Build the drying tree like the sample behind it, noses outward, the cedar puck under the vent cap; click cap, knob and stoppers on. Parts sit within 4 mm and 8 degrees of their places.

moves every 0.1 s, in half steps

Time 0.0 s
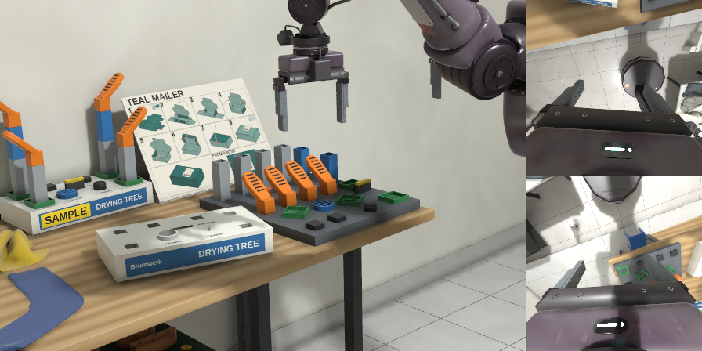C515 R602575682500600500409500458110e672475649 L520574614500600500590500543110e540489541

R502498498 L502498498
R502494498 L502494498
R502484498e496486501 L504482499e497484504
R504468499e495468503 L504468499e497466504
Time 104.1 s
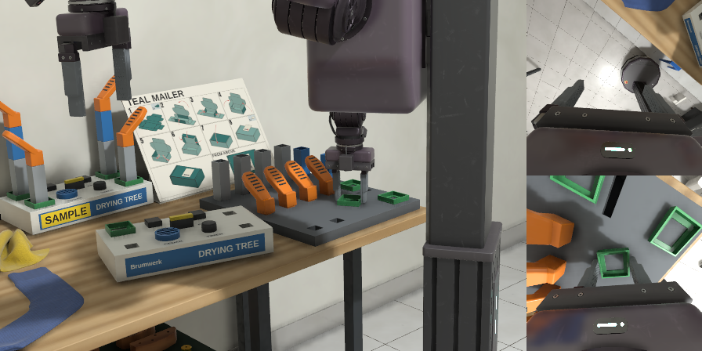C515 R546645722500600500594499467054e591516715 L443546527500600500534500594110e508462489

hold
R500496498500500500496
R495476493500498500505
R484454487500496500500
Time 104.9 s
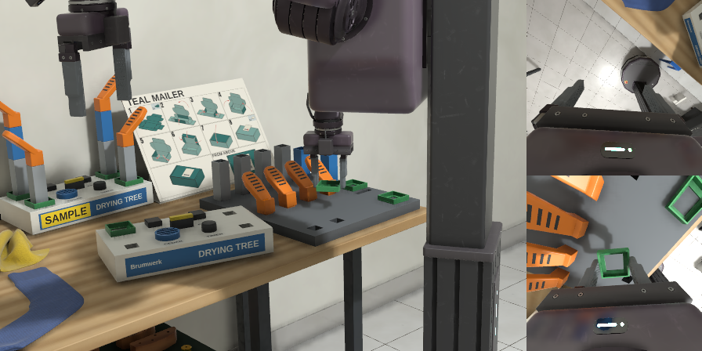C515 R530632710500600500597500477053e590515715 L443546526500600500534500594110e508462489

R416484436500486500500
R416488434500486500500
R416490434500484500500
R416490434500484500500e397516518
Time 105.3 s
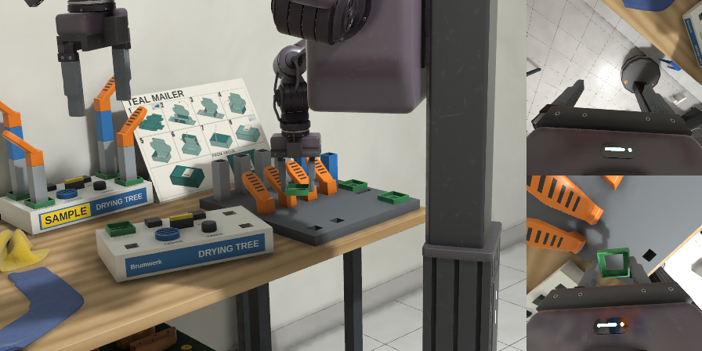C515 R511629696501600500599499488053e571520721 L443546527500600500534500594110e508462489

R416490436500484502500e393514507
R416490436500484500500e390512501
R418492437500484500500
R418490437500484500500
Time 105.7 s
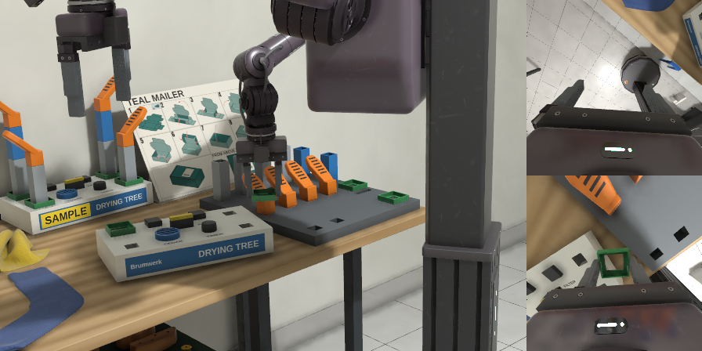C515 R492628682501600500600499501053e547523721 L443546526500600500534500594110e509462489

R418490435500484502500
R418490435500484502500
R416490434500484500500
R416490436500482500500e401498450
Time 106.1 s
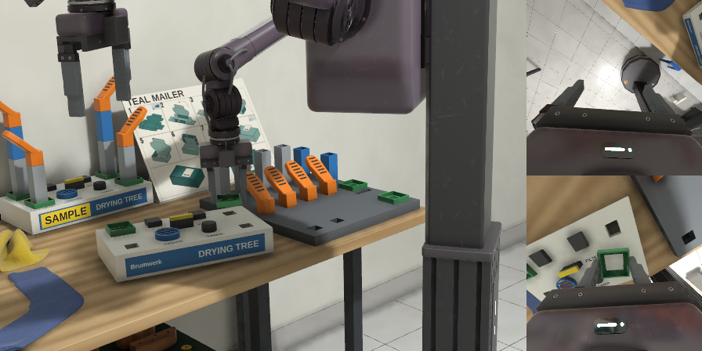C515 R473626667501600500599499513053e525526714 L443546526500600500534500594110e509462489

R416490436500484502500e410496445
R418490438500484502500
R420490439500484500500
R418490438500486500500
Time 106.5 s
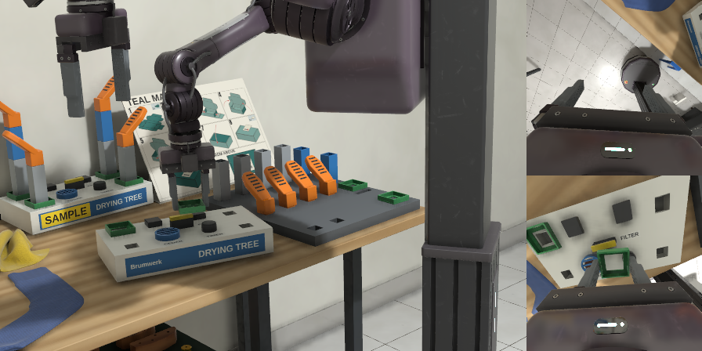C515 R454624653501600500597499526053e506526701 L443546526500600500534500594110e509462489

R416492436500486502500
R418496437500486502500
R420506439500486502500
R425518444500488502500
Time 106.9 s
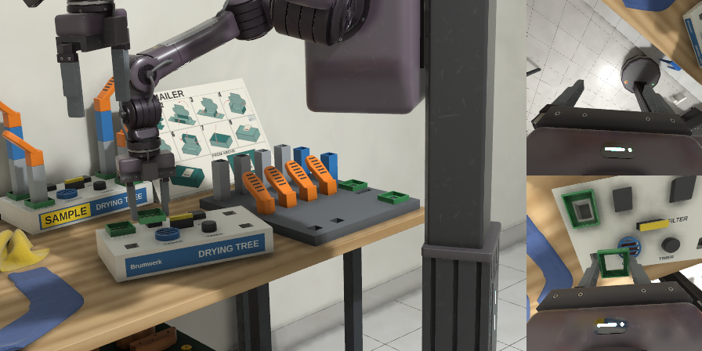C515 R435625639501600500593499536053e492527681 L443546526500600500534500594110e509462489

R444532460502490502500
R466540476502492502500
R485534491500496502500
R498522500
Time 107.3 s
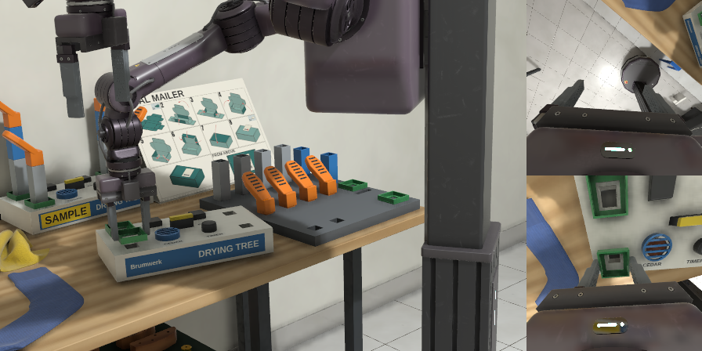C515 R427632634500600500592500540053e487532666 L443546526500600500534500594110e509462489

R504512503
hold
hold
hold
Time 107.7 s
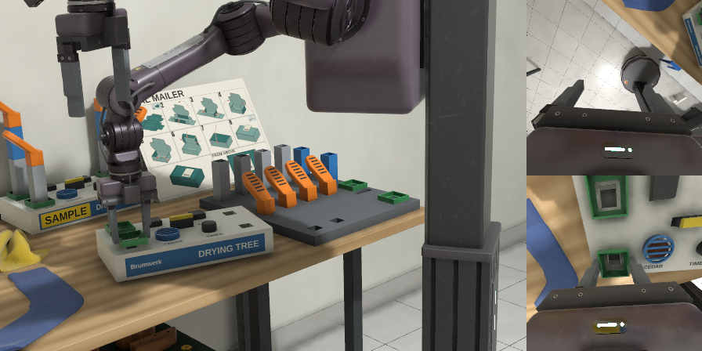C515 R428633634500600500592500540053e487533666 L443546526500600500534500594110e509462489

hold
hold
R506498503
hold
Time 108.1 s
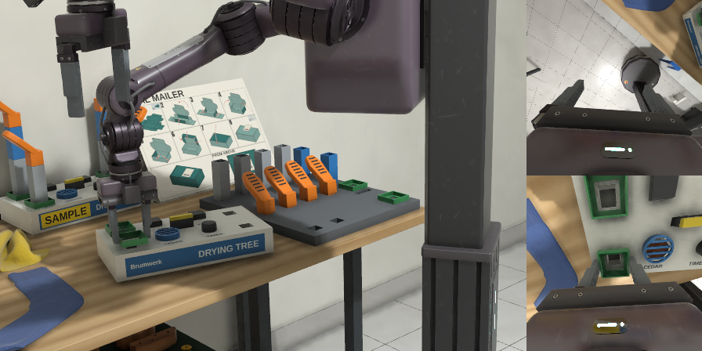C515 R428633634500600500592500540053e487533666 L443546526500600500534500594110e509462489

hold
hold
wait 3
R504504503
R503510505
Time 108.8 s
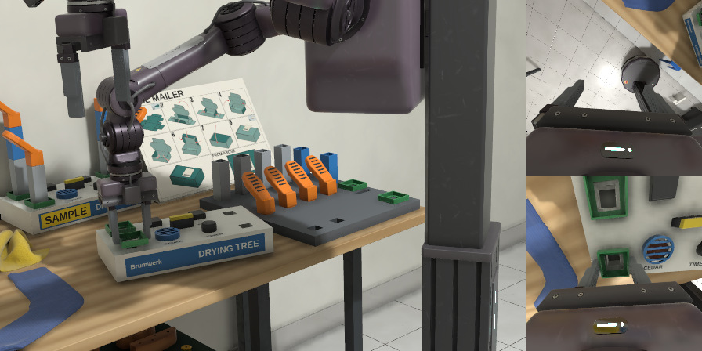C515 R428634634500600500592500540053e487533666 L443546526500600500534500594110e509462489

R504512503
R502508500
R502502500500498500500
hold
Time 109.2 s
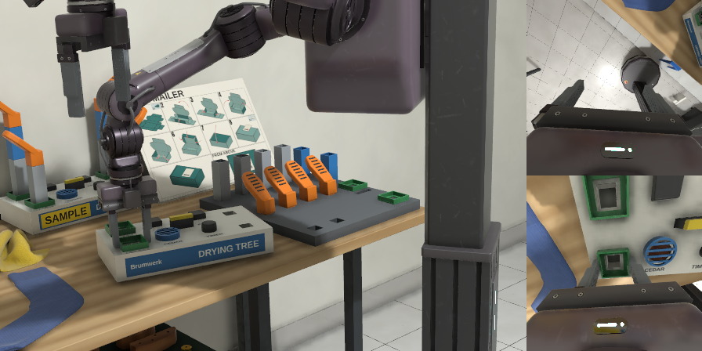C515 R428636634500600500591500541053e487534664 L443546526500600500534500594110e509462489

hold
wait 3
R502498502
R499498504
hold
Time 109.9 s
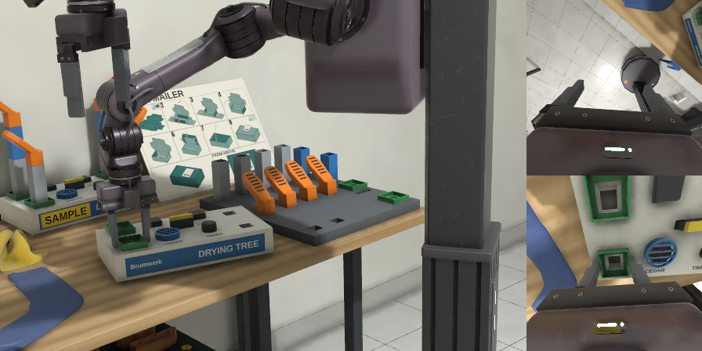C515 R427636635500600500591500541053e487534664 L443546526500600500534500594110e509462489

hold
hold
hold
hold
hold
R504498501
R504498499
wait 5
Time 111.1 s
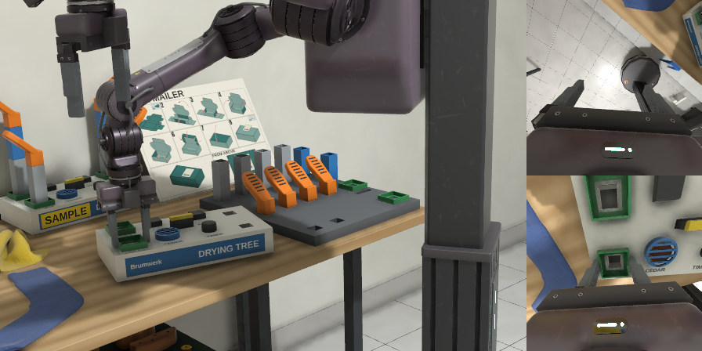C515 R427636634500600500591500541053e487534664 L443546526500600500534500594110e509462489

hold
R504498501500500500510
R504498501500500500509
hold
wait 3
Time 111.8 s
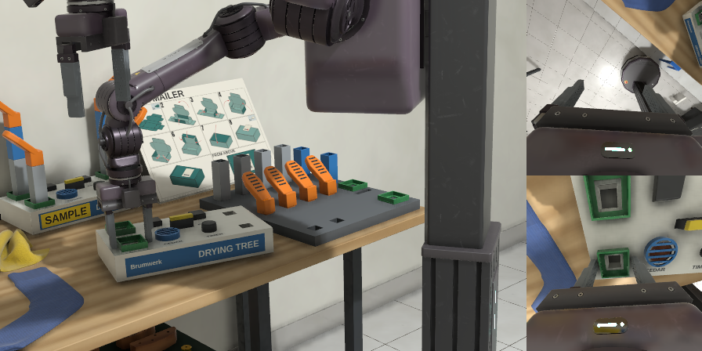C515 R427636634500600500591500541062e487534664 L443546526500600500534500594110e509462489

R508486503
R513462508
R531450522
R560452537500498500500e525464586
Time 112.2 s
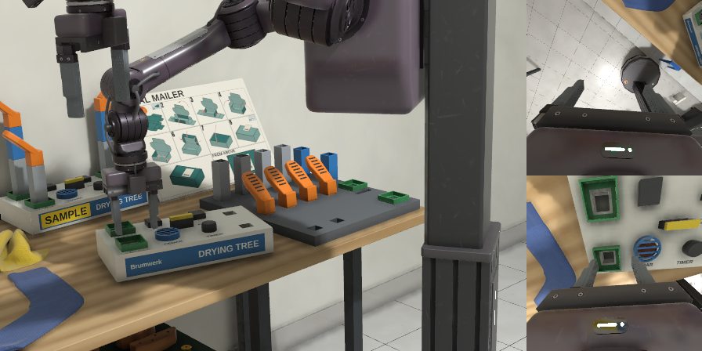C515 R430629636500600500591500541062e488530672 L443546526500600500534500594110e509462489

R582462551500496500500
R592478555498496500500
R594492555498496500500
R594498555500496498500
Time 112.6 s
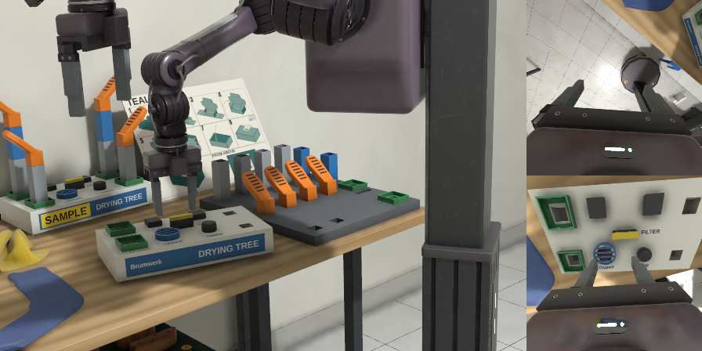C515 R449624648499600500590501544062e500525694 L443546526500600500534500594110e509462489

R594500555500496498500
R593502557500494498500
R593502557e574488562
R593502557500496500500e578488555
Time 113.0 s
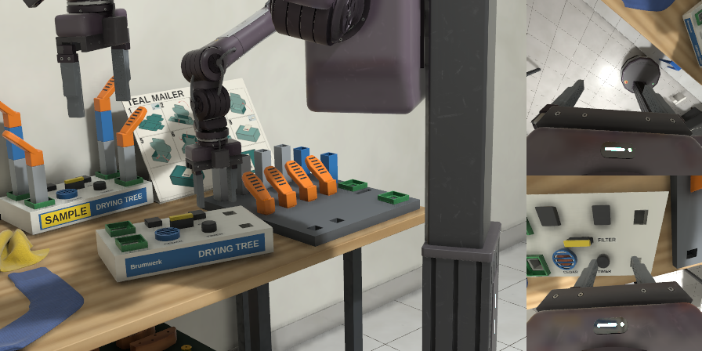C515 R469624661500600500588500547062e516524709 L443546526500600500534500594110e509462489

R593502557500494500500e585492550
R593502557e592492545
R591502557500496500500e597490538
R592502555500494500500e604492531
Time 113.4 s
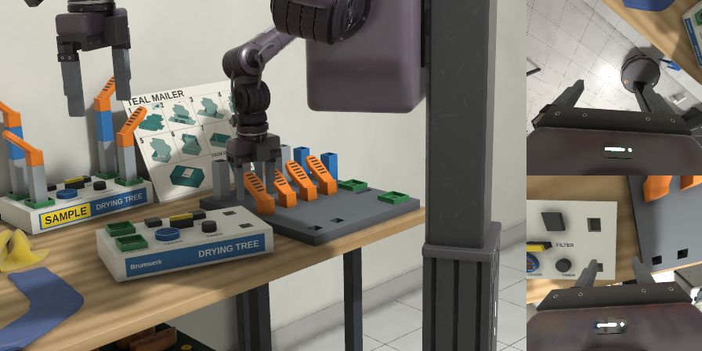C515 R490625673500600500587500550062e537521719 L443546526500600500534500594110e509462489

R592502555e608488523
R591502557500496500500
R591500557500494498500
R592502555500494498500
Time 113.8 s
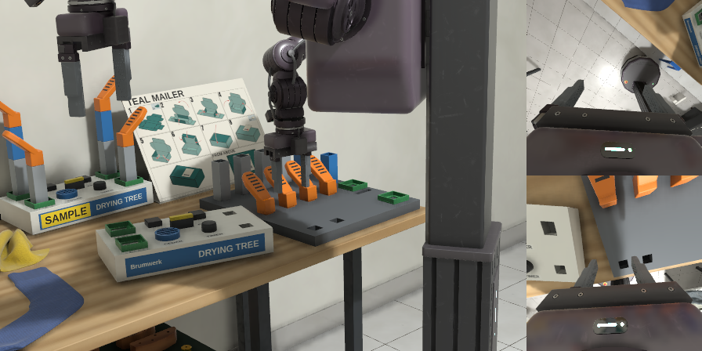C515 R510625686500600500585500553062e563519722 L443546526500600500534500594110e509462489

R592502555500496500500
R592502555500496500500
R592502555500496500500
R591502557500496500500
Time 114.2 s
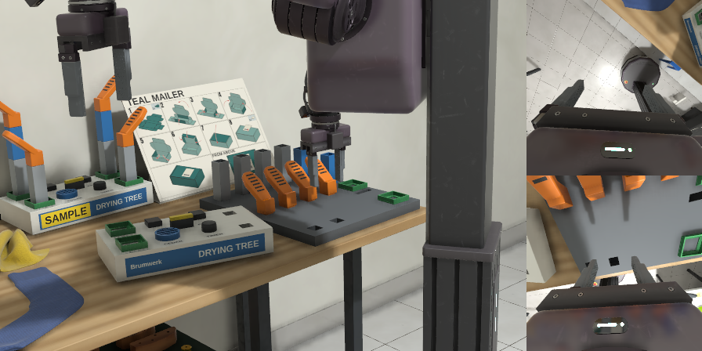C515 R533626700500600500583500556062e591517715 L443546527500600500534500594110e508462489

R591500557500496500500e595484444
R591500557500496500500e581484443
R590504555500494500500e567482443
R592506555e552480450
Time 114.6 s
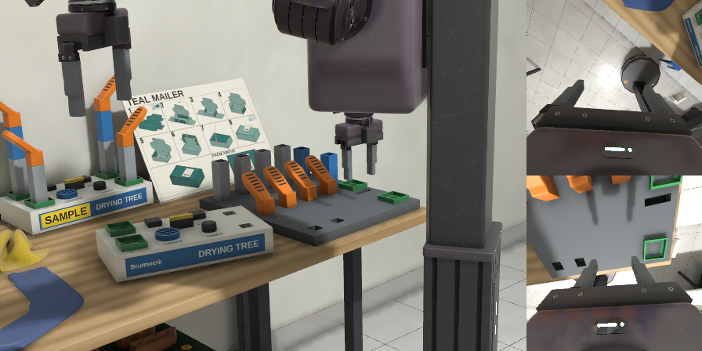C515 R553627713500600499581500559062e610513702 L443546527500600500534500594110e508462489

R590514553502496498500e538484460
R586524552502496500500e523488474
R573534546500496500500e508496491
R549542531e495506507
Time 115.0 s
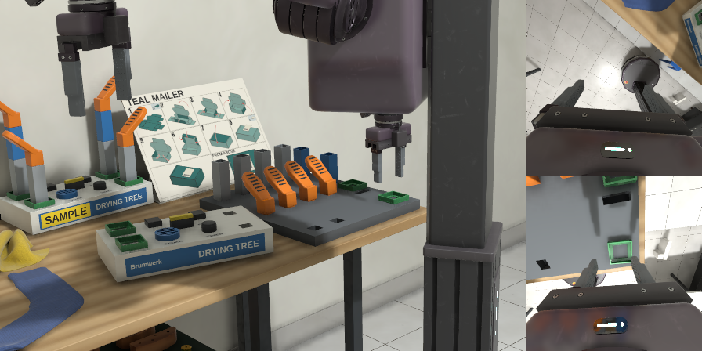C515 R570633723500600500579500561062e615510696 L443546526500600500534500594110e508462490

R526540515
R511530506
R506516501
R502504498
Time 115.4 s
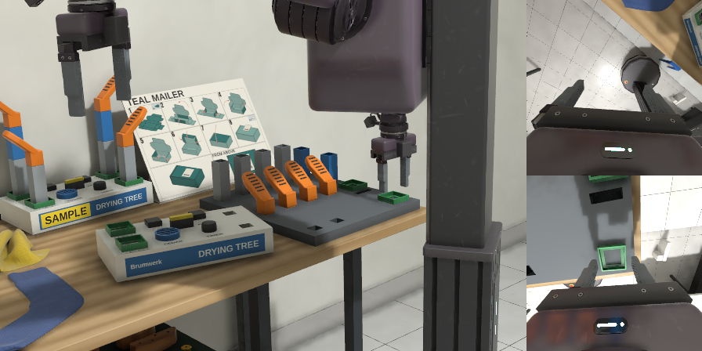C515 R573639725500600500579500562062e613512698 L443546527500600500534500594110e508462490

hold
hold
hold
hold
hold
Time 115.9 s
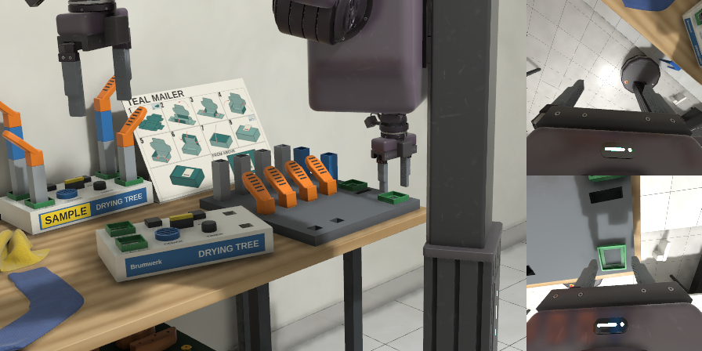C515 R573639725500600500579500561062e613512698 L443546527500600500534500594110e508462489

R499500496
hold
hold
R500498498
hold
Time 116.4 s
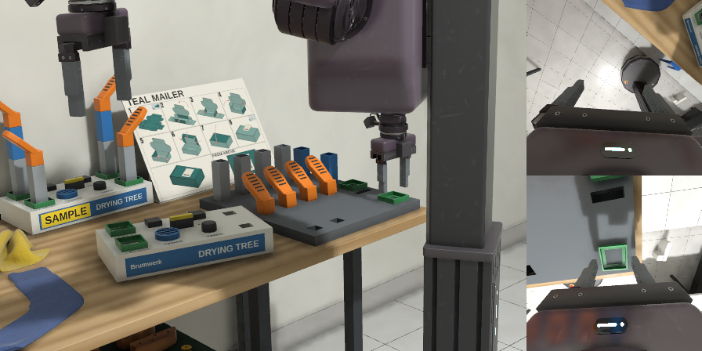C515 R572639724500600500579500561062e613512699 L443546527500600500534500594110e508462489

hold
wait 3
R500512498
R500524498
R500526498
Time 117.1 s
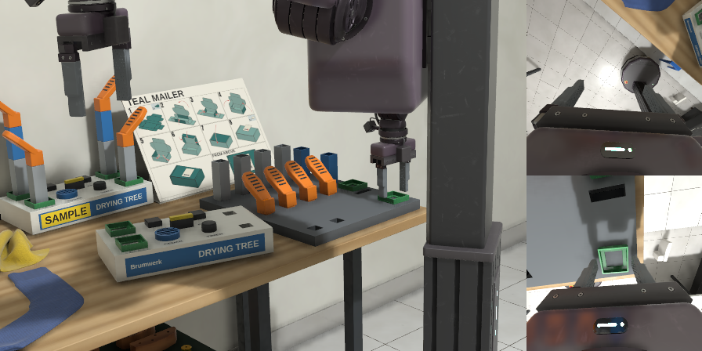C515 R572642724501600500579500561062e611513700 L443546527500600500534500594110e508462489

R502520500
R502510500
hold
hold
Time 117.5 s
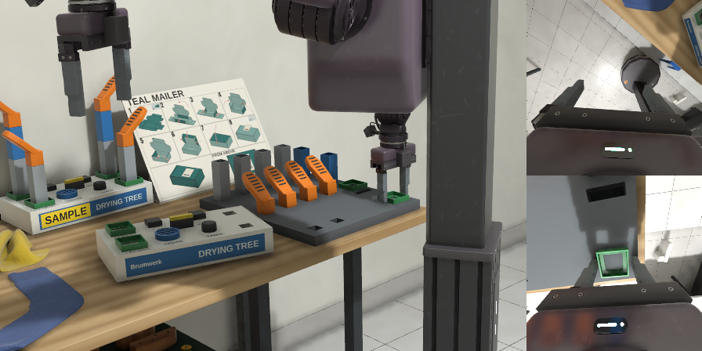C515 R572645725500600500579500561062e609514702 L443546527500600500534500594110e508462489

R501498496500498500496
hold
hold
hold
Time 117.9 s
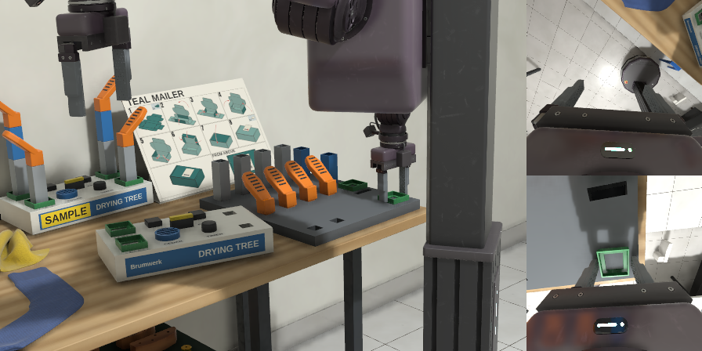C515 R572645724500600500578500562058e609514702 L443546527500600500534500594110e508462489

R502500498502500500496
R502500498502500500496
R502498498500500500496
R500498498500500500496
hold
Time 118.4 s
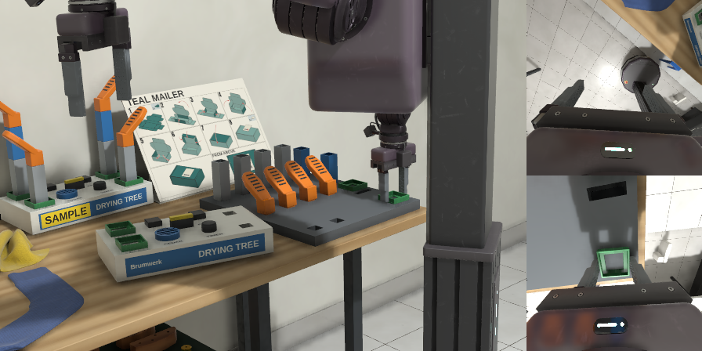C515 R572645724500600500578499562054e609514702 L443546527500600500534500594110e508462489

R500498498500500500496
R500494498
R495476495500502500505
R483456491
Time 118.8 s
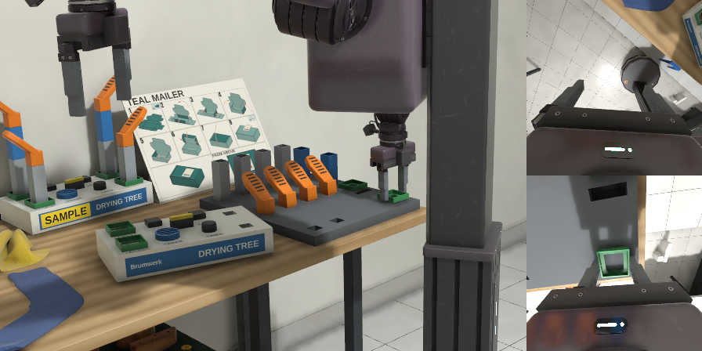C515 R572643724500600500579500562053e610513701 L443546527500600500534500594110e508462489

R459446480500504500500
R433448468500506500500
R415460462500506500500
R409472461500506500500
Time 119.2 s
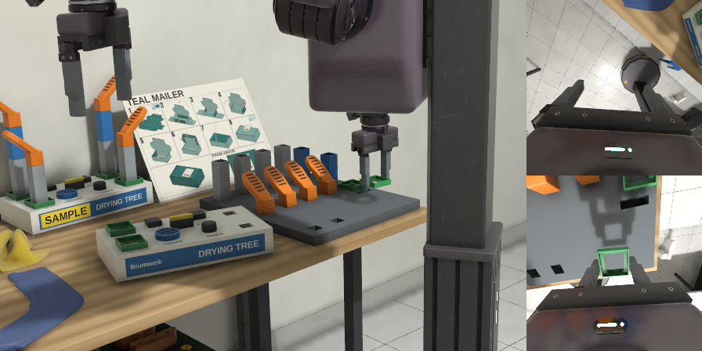C515 R561633719500600500581499559053e610512701 L443546526500600500534500594110e508462490

R408482459498506500500e454522539
R408486457500506500500e443524545
R408488457500506500500
R408488457500508502500
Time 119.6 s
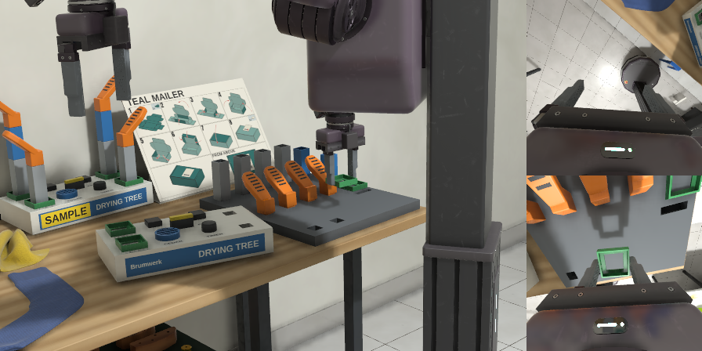C515 R537629709501600500584499555053e597516711 L443546527500600500534500594110e508462489

R408488457500508502500
R408486459500506500500
R408486459500506500500
R408488459500508500500
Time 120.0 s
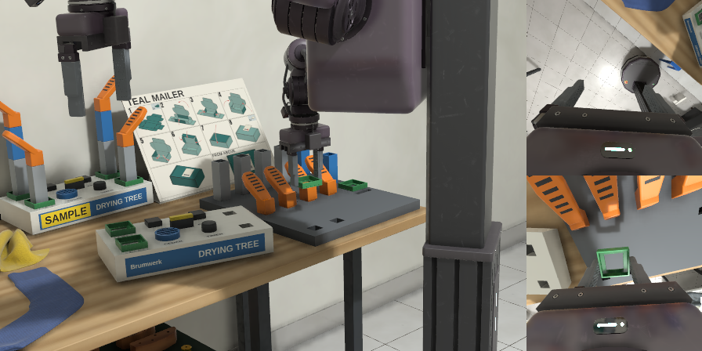C515 R516626700500600500586500550053e576518720 L443546527500600500534500594110e508462489

R408488459500508500500
R410488459500506500500e389498508
R408490457500506502500e391496499
R408494459500506502500
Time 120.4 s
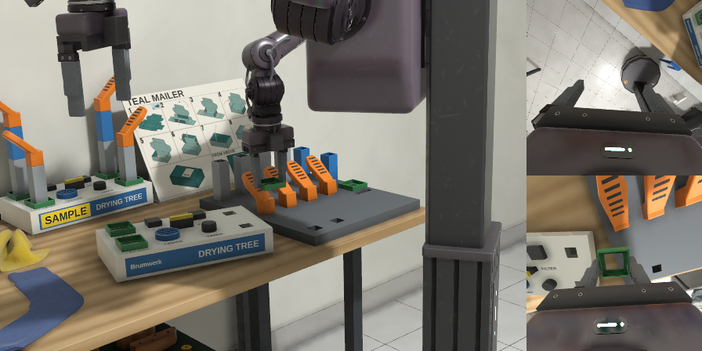C515 R495624691500600500589500546053e552518722 L443546527500600500534500594110e509462489

R410506457500506500500
R416516460500506500500
R436530470
R462538483500504502500
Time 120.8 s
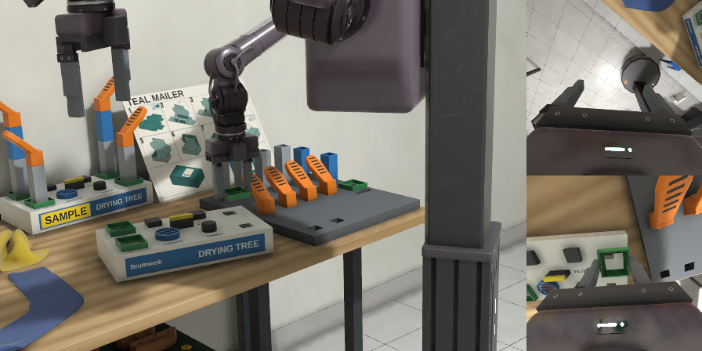C515 R476628683501600500591499542053e531522717 L443546526500600500534500594110e509462489

R485534493
R498522500
R504510503
R502502500500500500500
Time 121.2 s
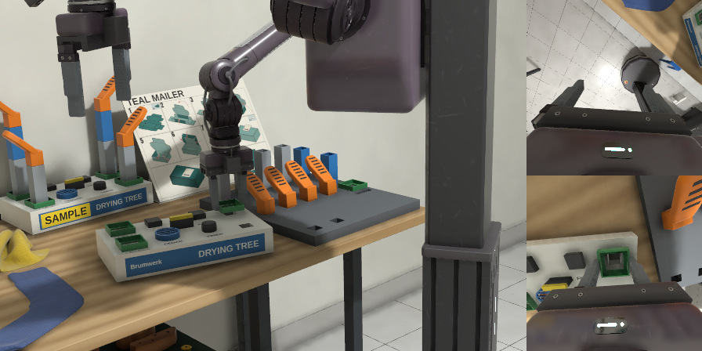C515 R474633682500600500591500541053e528525715 L443546526500600500534500594110e509462489

hold
hold
hold
hold
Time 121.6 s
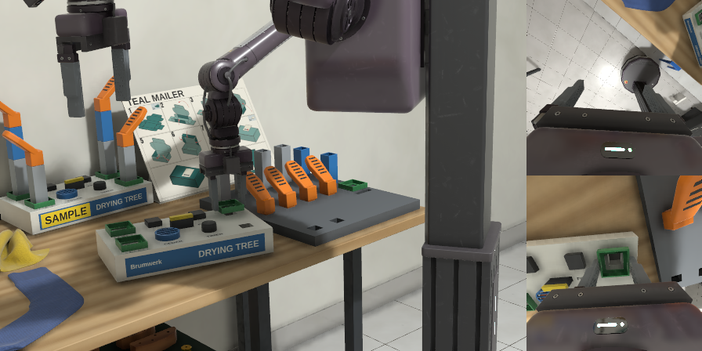C515 R474633682500600500591500541053e528525715 L443546526500600500534500594110e509462489

R504498501
R506498503
hold
hold
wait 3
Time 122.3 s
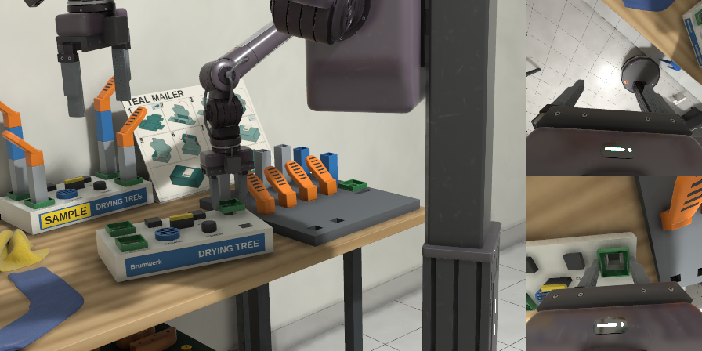C515 R475633683500600500591500541053e528525716 L443546526500600500534500594110e509462489

hold
R502506498
R500512498
R500512500
R502506500
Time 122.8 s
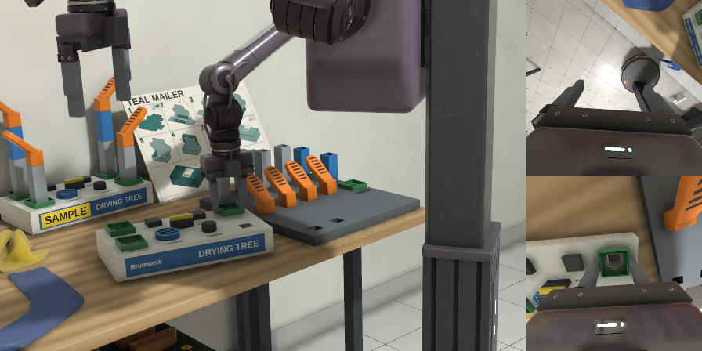C515 R474635682500600500591500541053e527526715 L443546526500600500534500594110e509462489

R502502500
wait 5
R502500500500500500510
R502500500500500500509
hold
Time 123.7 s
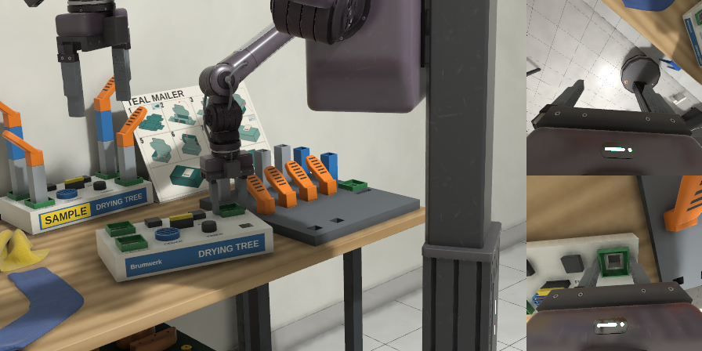C515 R474636683501600500591499541053e527526715 L443546526500600500534500594110e509462489

hold
hold
hold
R506486501
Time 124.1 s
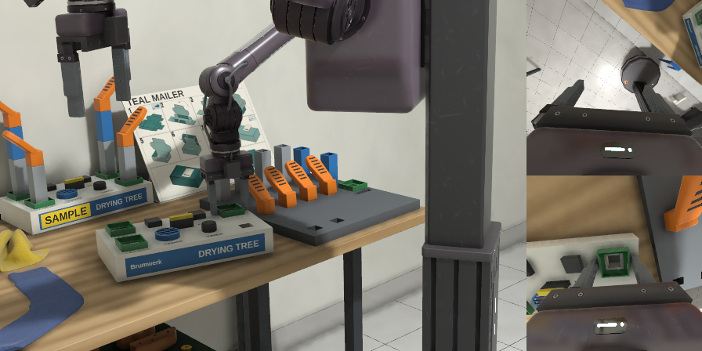C515 R474636683501600500591499541063e527526715 L443546526500600500534500594110e509462489

R508462503500498500500e509476508
R521446518500496500500
R544442540500496500500
R563452558500494500503
